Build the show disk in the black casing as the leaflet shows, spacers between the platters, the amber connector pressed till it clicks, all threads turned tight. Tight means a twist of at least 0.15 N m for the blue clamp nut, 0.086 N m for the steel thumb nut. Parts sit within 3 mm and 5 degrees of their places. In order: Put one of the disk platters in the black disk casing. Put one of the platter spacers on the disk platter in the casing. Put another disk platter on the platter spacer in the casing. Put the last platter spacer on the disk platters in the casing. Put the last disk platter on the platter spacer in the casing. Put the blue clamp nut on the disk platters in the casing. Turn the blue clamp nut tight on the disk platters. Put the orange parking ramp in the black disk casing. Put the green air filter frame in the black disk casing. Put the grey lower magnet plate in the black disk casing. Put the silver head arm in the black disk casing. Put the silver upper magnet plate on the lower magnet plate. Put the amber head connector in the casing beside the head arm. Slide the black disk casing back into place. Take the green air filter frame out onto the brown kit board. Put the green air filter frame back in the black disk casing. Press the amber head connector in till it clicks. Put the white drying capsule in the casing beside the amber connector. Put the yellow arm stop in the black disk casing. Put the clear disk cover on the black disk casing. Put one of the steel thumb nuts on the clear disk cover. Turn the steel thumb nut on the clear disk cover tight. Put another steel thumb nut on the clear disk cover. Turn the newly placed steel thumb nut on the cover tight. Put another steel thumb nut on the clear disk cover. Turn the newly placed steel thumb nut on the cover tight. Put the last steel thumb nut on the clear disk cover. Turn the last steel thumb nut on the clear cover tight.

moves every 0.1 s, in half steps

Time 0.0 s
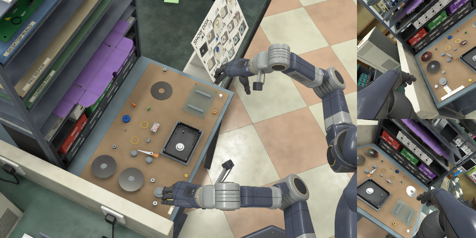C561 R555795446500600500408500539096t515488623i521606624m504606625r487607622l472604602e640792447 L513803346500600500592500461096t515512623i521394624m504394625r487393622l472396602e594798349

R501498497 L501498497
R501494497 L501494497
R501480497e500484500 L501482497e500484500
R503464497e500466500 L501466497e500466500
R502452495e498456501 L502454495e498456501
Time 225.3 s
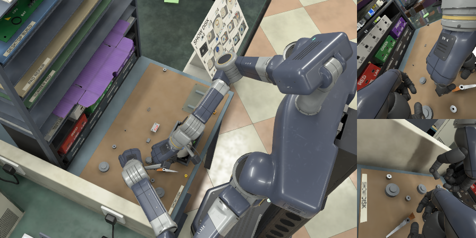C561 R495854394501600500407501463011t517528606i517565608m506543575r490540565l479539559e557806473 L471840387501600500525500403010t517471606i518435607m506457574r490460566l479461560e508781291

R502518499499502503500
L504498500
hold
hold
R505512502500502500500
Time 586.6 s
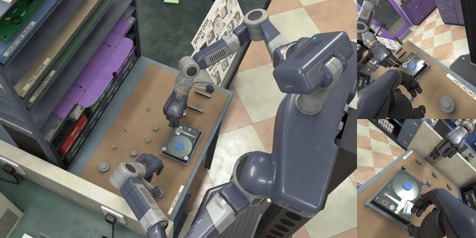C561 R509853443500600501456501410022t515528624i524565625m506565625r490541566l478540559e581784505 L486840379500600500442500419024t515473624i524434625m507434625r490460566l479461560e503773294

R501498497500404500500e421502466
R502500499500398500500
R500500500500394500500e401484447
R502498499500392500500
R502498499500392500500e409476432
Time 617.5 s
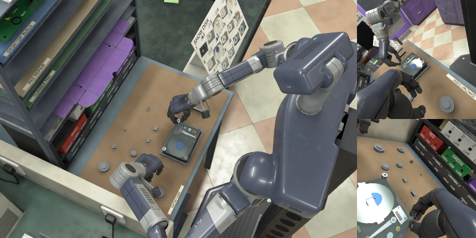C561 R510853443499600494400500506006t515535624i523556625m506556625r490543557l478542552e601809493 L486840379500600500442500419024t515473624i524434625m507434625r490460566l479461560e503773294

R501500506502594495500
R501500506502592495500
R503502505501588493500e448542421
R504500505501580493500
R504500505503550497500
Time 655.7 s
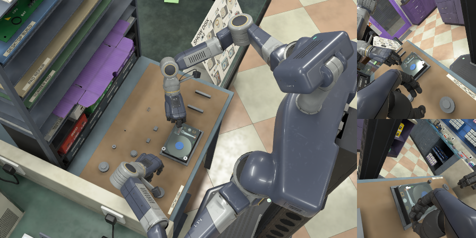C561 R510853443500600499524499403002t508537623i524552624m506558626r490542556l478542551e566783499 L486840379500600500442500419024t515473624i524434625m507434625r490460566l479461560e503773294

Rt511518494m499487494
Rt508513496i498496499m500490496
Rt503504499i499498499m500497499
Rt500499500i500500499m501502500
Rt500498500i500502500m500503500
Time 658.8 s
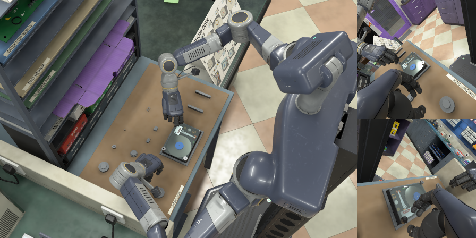C561 R506846441500600500517500401024t515527625i524566626m506566625r490540566l478539559e565779499 L486840379500600500442500419024t515473624i524434625m507434625r490460566l479461560e503773294

R416496466500538500500
R405498460500544500500
R399498458500546500500
R398498457501546502500
R398498457501548502500e445492444
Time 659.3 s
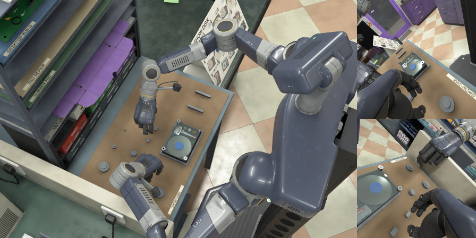C561 R482846432501600500481500402024t515527625i524566626m506566625r490540566l478539559e550779488 L486840379500600500442500419024t515473624i524434625m507434625r490460566l479461560e503773294

R399498458501548502500e445488437
R399498458501548502500e444492427
R403500461500546504500e449496422
R411502464500540504500e454498415
R433514474501532502500
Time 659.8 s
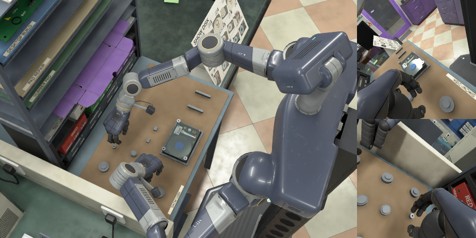C561 R452846420501600500439500421024t515527625i524566626m506566625r490540566l478539559e536776467 L486840379500600500442500419024t515473624i524434625m507434625r490460566l479461560e503773294

R459526482501522502500
R481534493
R498534501
R505522502
hold
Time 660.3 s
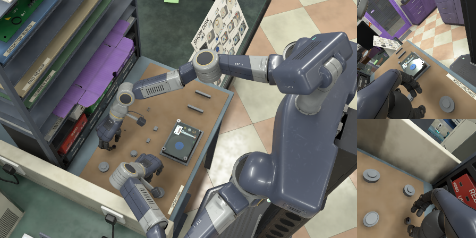C561 R446854417500600500432500427024t515527625i524566626m506566625r490540566l478539559e533781456 L486840379500600500442500419024t515473624i524434625m507434625r490460566l479461560e503773294

hold
hold
hold
hold
R505496502
R505494502
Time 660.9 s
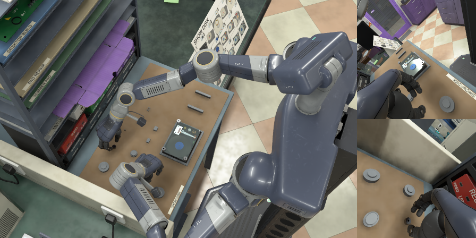C561 R446854417500600500432500427024t515527625i524566626m506566625r490540566l478539559e534781456 L486840379500600500442500419024t515473624i524434625m507434625r490460566l479461560e503773294

hold
hold
R504498500
R504500500
R506512499
R508526498
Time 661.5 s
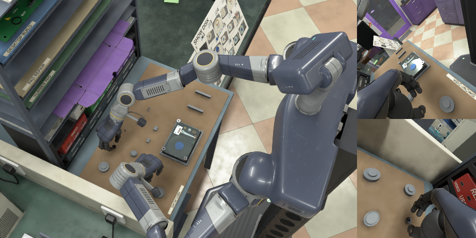C561 R446856417500600500432500427024t515527625i524566626m506566625r490540566l478539559e534781456 L486840379500600500442500419024t515473624i524434625m507434625r490460566l479461560e503773294

R509528500
R507520501
R504508500
hold
hold
Rt500506500i500495500m500496501
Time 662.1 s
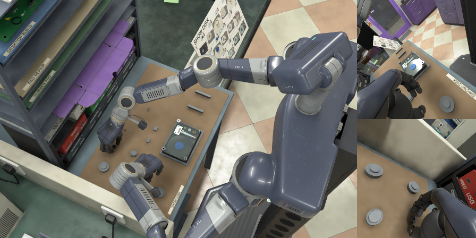C561 R446860417500600500432500427024t515527625i524566626m506566625r490540566l478539559e534784453 L486840379500600500442500419024t515473624i524434625m507434625r490460566l479461560e503773294

R505498502i500494500
Rt500506500i500494500m500495500
Rt500506500i500494500m500494500
Rt500506500i500494500m500494500
Rt500506500i500494500m500494500
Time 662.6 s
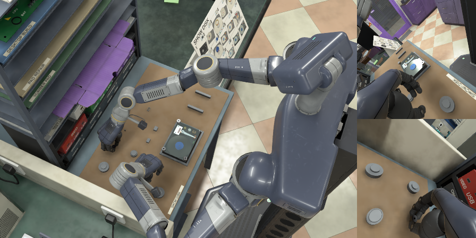C561 R446860417500600500432500427009t515534625i524559626m506559626r490540566l478539559e534784453 L486840379500600500442500419024t515473624i524434625m507434625r490460566l479461560e503773294

Rt500502499i499498499m500498499
Rt501507497i499497498m500497498r500500499
Rt501508497i499497498r500500497l501500497
hold
Ri499496499r500500497
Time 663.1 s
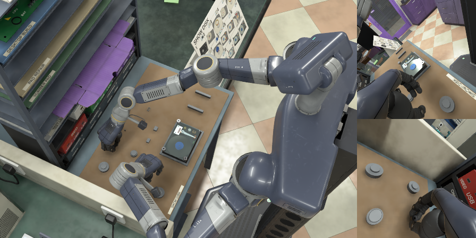C561 R446860417500600500432500427006t515536624i524557625m506558626r490540563l479539557e534784453 L486840379500600500442500419024t515473624i524434625m507434625r490460566l479461560e503773294

Rr500500497l500500498
hold
R504496500
R504490500r500501498l500501498
R504482500
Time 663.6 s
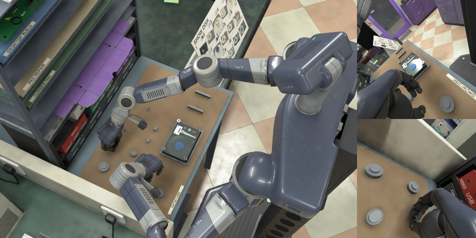C561 R446859417500600500432500427006t515536624i524557626m506558626r490540560l479540555e534784454 L486840379500600500442500419024t515473624i524434625m507434625r490460566l479461560e503773294

R505468502
R510456502500498500500
R527448505500486500500e506470546
R551450510500468500500e511472557
R576466516500450500500
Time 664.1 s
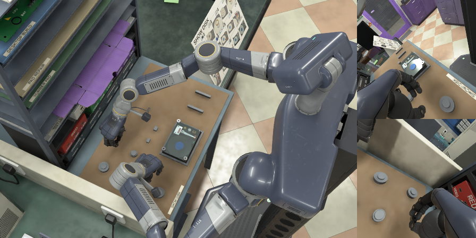C561 R451848418500600501441500420006t515536624i524557626m506558626r490541559l479540554e536777465 L486840379500600500442500419024t515473624i524434625m507434625r490460566l479461560e503773294

R596486517499436498500
R603496518497428499500
R606498519497426499500e523508536
R606500519499428498500e521498532
R606500519499428498500
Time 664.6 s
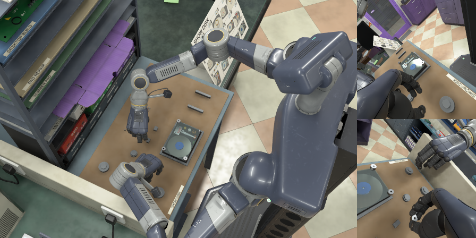C561 R478847423499600501501501400006t515536624i524557626m506558626r490541559l479540554e543779479 L486840379500600500442500419024t515473624i524434625m507434625r490460566l479461560e503773294

R605498518499426498500
R603498518499426498500
R604500520501428497500e513494518
R606500519501428497500e513490518
R605500518499428498500e513490518
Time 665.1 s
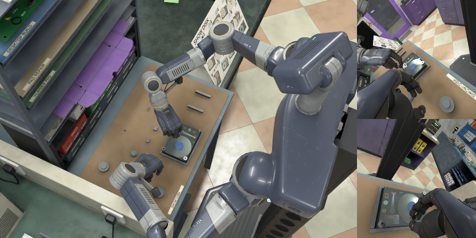C561 R506847428499600501564501423006t515536624i524557626m506558626r490541559l479540554e549778486 L486840379500600500442500419024t515473624i524434625m507434625r490460566l479461560e503773294

R603500518499428498500e512492516
R596500517499434498500e511492515
R582502515499442498500
R558510511501458497500
R534516506501476497500
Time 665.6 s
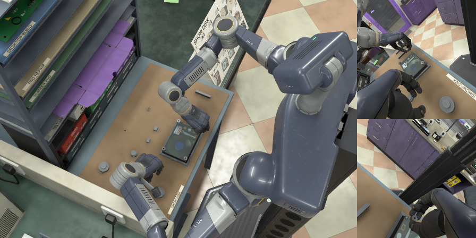C561 R529848433500600500595500469006t515536624i524557626m506558626r490541559l479540554e552776490 L486840379500600500442500419024t515473624i524434625m507434625r490460566l479461560e503773294

R516512501500490500500
hold
R503500501
hold
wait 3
R500500500
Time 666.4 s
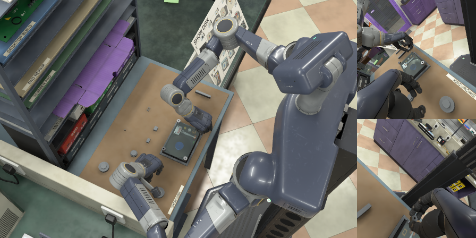C561 R531849433500600500596500473006t515536624i524557626m506558626r490541559l479540554e552777490 L486840379500600500442500419024t515473624i524434625m507434625r490460566l479461560e503773294

hold
hold
hold
R500504500498500496500
R498508501495500494500
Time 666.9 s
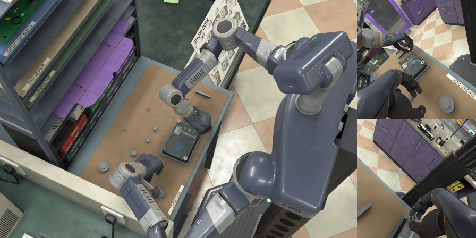C561 R530850433502600499596498473006t515536624i524557626m506558626r490541559l479540554e552778489 L486840379500600500442500419024t515473624i524434625m507434625r490460566l479461560e503773294

R498506501496500495500
hold
R503502501
R504506500
R503506501
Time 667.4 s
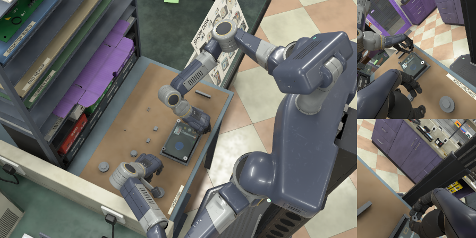C561 R530852433503600498596496473006t515536624i524557626m506558626r490541559l479540554e552779489 L486840379500600500442500419024t515473624i524434625m507434625r490460566l479461560e503773294

R503506501
R503506501
R503506501
hold
hold
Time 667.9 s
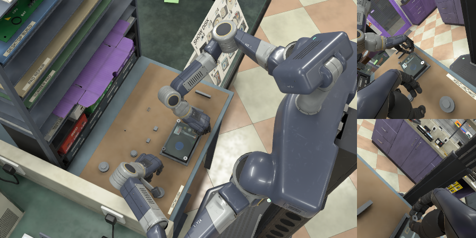C561 R530853433503600498596496473006t515536625i524557626m506557626r490541559l479540554e552780488 L486840379500600500442500419024t515473624i524434625m507434625r490460566l479461560e503773294

R502500499500512500500t501508498i499495499m500496498r500501500e502498504
R502500499502526499500t501512496i499494498m500494497r500501499l500501499
R502500499502546499500r500501498l500501498
R503502501502566499500i498494497e550514536
R503500501502584499500r499501498
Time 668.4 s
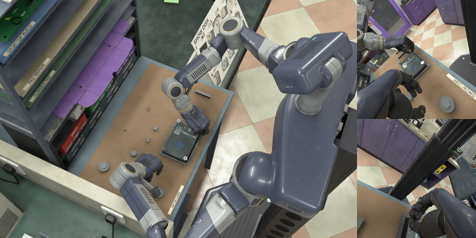C561 R530853433503600498577496436005t514537624i524557625m506557625r490542557l478541552e558781494 L486840379500600500442500419024t515473624i524434625m507434625r490460566l479461560e503773294

R502500499502598499500e586518548
R502500499502602499500
R502500499504600498500e592510537
R501500497504596498500
R499500498502590499500e577494524
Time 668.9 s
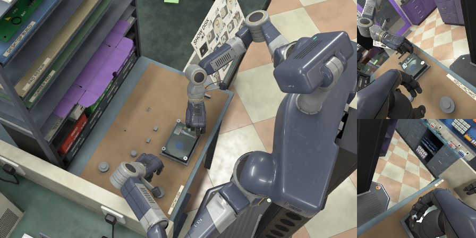C561 R530853433504600499502499400005t515536624i524557625m506557625r490542557l478541552e583785505 L486840379500600500442500419024t515473624i524434625m507434625r490460566l479461560e503773294

R499500498502582499500
R499500498502576499500
R497500499502572499500
R500500500502568499500
R499500498502564499500
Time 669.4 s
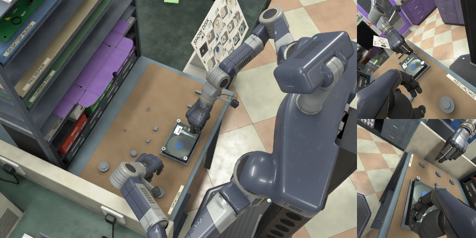C561 R530853433504600498436501423005t515536624i524556625m506556625r490542557l478541552e597783508 L486840379500600500442500419024t515473624i524434625m507434625r490460566l479461560e503773294

R499500498502562499500
R500500500504560498500
R498500501504560498500i499495499m500497499r500501499l500501499
R498502501504562498500
R498500501504564498500
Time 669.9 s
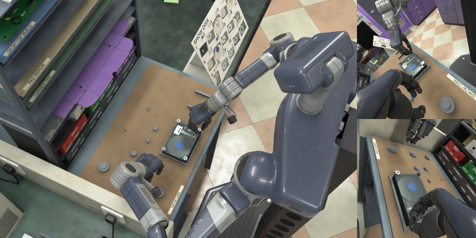C561 R530853433503600497403503477006t514535625i524555625m506556625r490543556l478542551e610804497 L486840379500600500442500419024t515473624i524434625m507434625r490460566l479461560e503773294

R498500501504566498500
R498502501504570498500
R498502501505574497500
R499500503505574497500
R501500502504548498500t503515496i499498499
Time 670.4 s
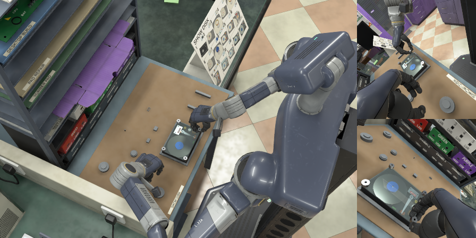C561 R530853433502600497408503540006t513534625i524554625m506556625r490543556l478542551e611823475 L486840379500600500442500419024t515473624i524434625m507434625r490460566l479461560e503773294

hold
hold
R501502502501500497500
R501502502
hold
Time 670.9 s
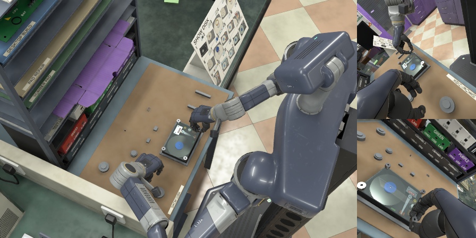C561 R530853433503600497410504543006t513534625i523555625m506556625r490543556l478542551e610824472 L486840379500600500442500419024t515473624i524434625m507434625r490460566l479461560e503773294

Rt503511497i500498499m500498499
Rt501504499i500499500m500499500
Rt500499500i500501500m500501500
Rt500498500i500502500m500502500
Rt500498500i500504500m500504500
Rt500497499i500505500m500505500
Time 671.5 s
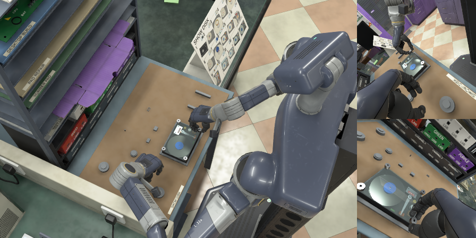C561 R529853433503600497410504543012t513530625i524557625m506558625r490543556l478542551e610825472 L486840379500600500442500419024t515473624i524434625m507434625r490460566l479461560e503773294

R504502500t501496499i500508500m500507500r500498504l501498503
Rt502497499l501497504
Rt502499499r500498507l500498504
Rt501501500m500502500r500500504l501498503
Rr500500502l501498503
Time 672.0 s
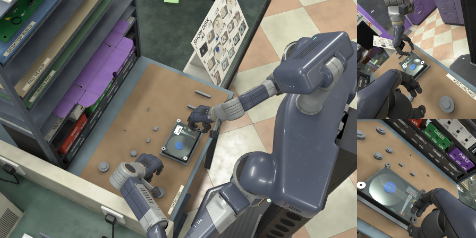C561 R530853433503600498410504543022t515528624i524565625m506565625r490541562l478539555e610824472 L486840379500600500442500419024t515473624i524434625m507434625r490460566l479461560e503773294

Rr500500502l501499503
Rr500500502
Rr500500502
Rr500500502l500501501
hold
R503498501r500499501l500501501e499510494 Le499502498
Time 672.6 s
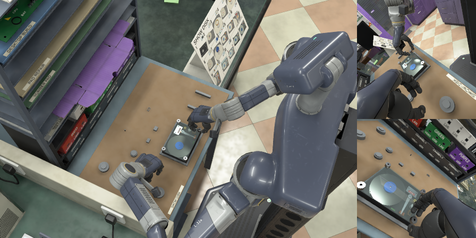C561 R530853433503600498410504543022t515528624i524565625m506566625r490541566l479539559e610824472 L486840379500600500442500419024t515473624i524434625m507434625r490460566l479461560e503773294

Re497522488 L503498501e499506498
Re495532485 L503496501e499510498
R502498499e493538479 Le498514496
Re490544474 Le500516496
Re490548469 Le498516496
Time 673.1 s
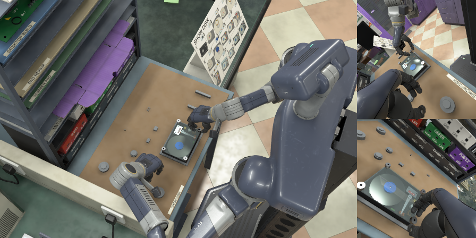C561 R530853433503600498410504543022t515528624i524565625m506566625r490540566l478539559e608833467 L486840379500600500442500419024t515473624i524434625m507434625r490460566l479461560e503776293

Re491548467 Le499516498
R503500501e492542468 L503500501e499516498
Re494534472 Le499512498
Re495522480 L502500499
hold
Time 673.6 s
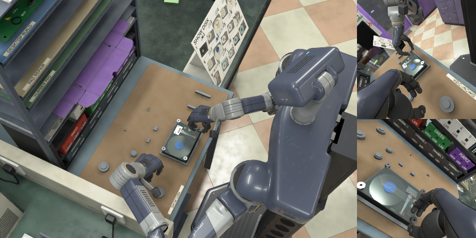C561 R530853433503600498410504543022t515528624i524565625m506566625r490540566l478539559e607843460 L486840379500600500442500419024t515473624i524434625m507434625r490460566l479461560e503779293

hold
hold
R503502501
Re491494519
hold
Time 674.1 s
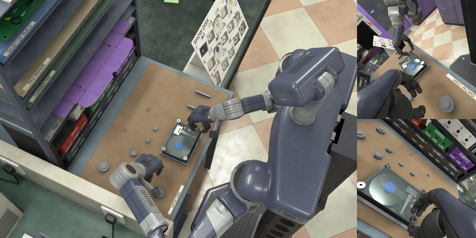C561 R530853433503600498410504543022t515528624i524565625m506566625r490540566l478539559e606843462 L486840379500600500442500419024t515473624i524434625m507434625r490460566l479461560e503780293

hold
L503498501
hold
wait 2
R504500500504496505500
R506500499506490508500
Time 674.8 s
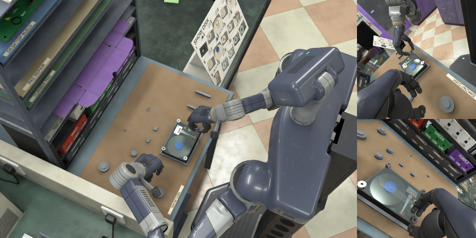C561 R530853433502600499409502542022t515528624i524565625m506566625r490540566l478539559e606842464 L486840379500600500442500419024t515473624i524434625m507434625r490460566l479461560e502780293

R507500501503480505500
R504500500500466500500
R504500500500442500500
R503500501500422500500
R503500501500418500500
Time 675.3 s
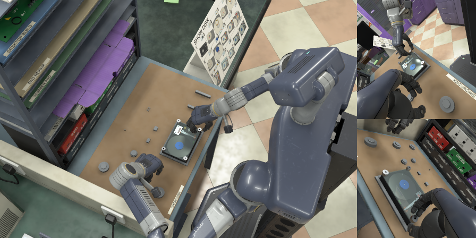C561 R530854433500600501400501491022t515528624i524565625m506566625r490540566l478539559e610831483 L486840379500600500442500419024t515473624i524434625m507434625r490460566l479461560e502780293

R503500501498424501500
R503500501497428499500
R502498499497430499500
R500498500498432501500i500501501
R500498500498432501500e467446537
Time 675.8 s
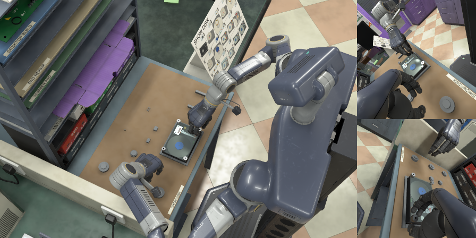C561 R531854433500600501428501431022t515528624i524565626m506566625r490540566l478539559e608812501 L486840379500600500442500419024t515473624i524434625m507434625r490460566l479461560e502780293

R500498500498428501500
R502498499500424500500
R502498499500420500500
R501500497498414501500
R502500499498406501500
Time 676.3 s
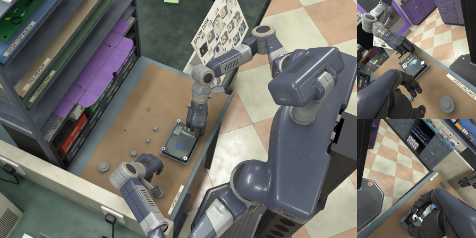C561 R530853433500600501496501400022t515528624i524566626m506566625r490540566l478539559e592803505 L486840379500600500442500419024t515473624i524434625m507434625r490460566l479461560e503780293

R502500499500400500500
R502500499502398499500e393474474
R502500499502396499500
R502498499500394500500e397468457
R504498498499398498500t500505500i500494500m500497501
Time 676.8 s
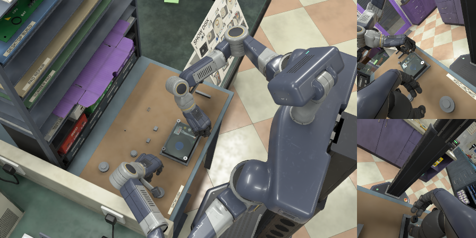C561 R530853433500600500581500442022t515528624i524566626m506566625r490540566l478539559e565797497 L486840379500600500442500419024t515473624i524434625m507434625r490460566l479461560e503779293

R502500499500414500500i500493500m500496501
R502500499500432500500t500505500i500493499m500495500e445468466
R503500501500452500500t500505500i500493500m500494500e456456476
R503500501500470500500t500505500i500494500m500494500
R503500501500484500500t500500499i500494500m500494500
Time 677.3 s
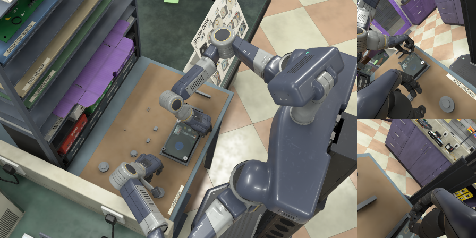C561 R530853433500600500599500488008t515534625i524556627m506558626r490540566l478539559e551789489 L486840379500600500442500419024t515473624i524434625m507434625r490460566l479461560e503779292

R503500501501492502500t500499499i500499499m500494499
R503500501501500502500t500507498i499495498m500498498
R501500502500510500500t501513497i499494498m500497498r500501498l501500498
R501500502500526500500t501517495i498492497m499495497r500500497e512502512
R503500501500542500500t501511497i498494498m499496498l501500497
